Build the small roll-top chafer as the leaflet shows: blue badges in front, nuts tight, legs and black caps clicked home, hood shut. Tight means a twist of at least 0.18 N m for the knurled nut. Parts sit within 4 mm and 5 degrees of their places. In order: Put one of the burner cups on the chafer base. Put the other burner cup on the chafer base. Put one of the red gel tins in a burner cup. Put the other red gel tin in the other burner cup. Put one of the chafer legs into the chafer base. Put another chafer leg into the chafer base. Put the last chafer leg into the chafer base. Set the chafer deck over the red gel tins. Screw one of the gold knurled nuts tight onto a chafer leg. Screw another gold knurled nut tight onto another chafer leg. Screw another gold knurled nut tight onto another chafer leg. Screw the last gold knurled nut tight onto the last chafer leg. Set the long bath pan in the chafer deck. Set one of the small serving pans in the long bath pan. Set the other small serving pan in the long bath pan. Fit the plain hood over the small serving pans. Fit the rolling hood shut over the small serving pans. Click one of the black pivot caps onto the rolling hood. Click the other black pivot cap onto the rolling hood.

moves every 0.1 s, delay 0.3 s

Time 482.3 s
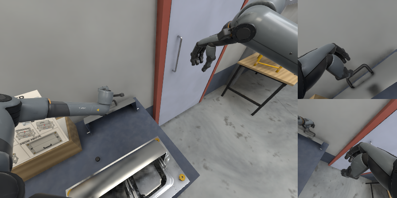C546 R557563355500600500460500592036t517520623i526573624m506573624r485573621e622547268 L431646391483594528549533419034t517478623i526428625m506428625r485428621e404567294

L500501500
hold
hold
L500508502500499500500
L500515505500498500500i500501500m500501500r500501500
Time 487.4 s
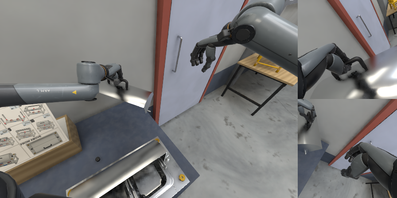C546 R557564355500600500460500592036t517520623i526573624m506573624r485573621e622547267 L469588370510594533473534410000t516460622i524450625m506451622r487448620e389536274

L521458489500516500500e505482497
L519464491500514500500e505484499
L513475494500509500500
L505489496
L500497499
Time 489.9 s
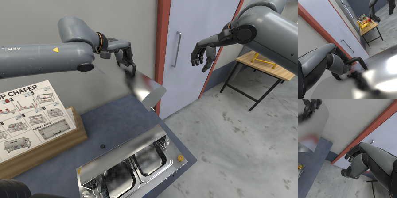C546 R557564355500600500460500592036t517520623i526573624m506573624r485573621e622547270 L482564363520594528444534424000t516460622i524450625m506451622r487448620e391526275

B488500499
B491500492
B482500477
R501498496 L502497496 B469501459
R503495488 B458502444
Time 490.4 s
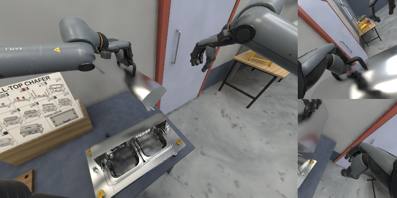C546 R557564355500600500460500592036t517520623i526573624m506573624r485573621e622547267 L483564363520594527444534424000t516460622i524450625m506451622r487448620e391526271

L504491484 B451503436
L503492486 B447503435
B448503438
B454502445
Lt508475488r500503499 B464502456
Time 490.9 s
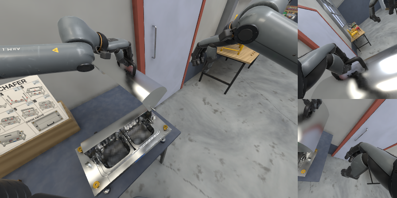C546 R557564354500600500460500592036t517520623i526573624m506573624r485573621e621546266 L483563362520594528444534424000t516460622i524450625m506451622r487448620e389526271

B476501472
L498502507 B489500489
R500501503 L499499502
hold
hold
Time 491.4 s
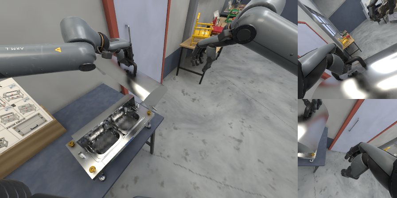C546 R557564355500600500460500592036t517520623i526573624m506573624r485573621e622547268 L483564364520594528444534424000t517460622i524450625m506452622r487449620e391526274

hold
hold
hold
L501498498
hold
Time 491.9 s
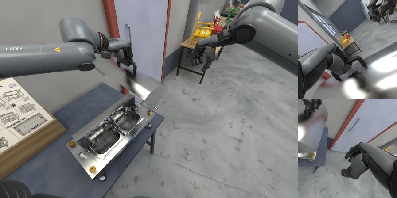C546 R557564355500600500460500592036t517520623i526573624m506573624r485573621e622547267 L483564363520594527444534424000t518460622i524450625m506452622r487449620e391526272

hold
L498503491500507500500t506475489
L496506483499515500500
L495507481499517500500
L496507481499517500500
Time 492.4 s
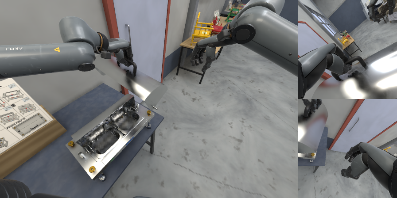C546 R557564355500600500460500592036t517520623i526573624m506573624r485573621e622547267 L483564363521594527443534425000t518460622i524450625m506452622r487449620e391526272

L496509481499517500500
L497509482499517500500
L497508482499517500500
L497508482499517500500
L497508481498517500500
